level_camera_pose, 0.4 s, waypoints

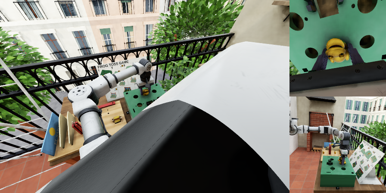R 4 515 528, 1 100 0, -92 1 -39, 51. Base. Camera 638, 0 73 68, 100 0 0
R501629382501600500408501461051 B500500500

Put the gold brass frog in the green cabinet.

R501630382501600500408501461070
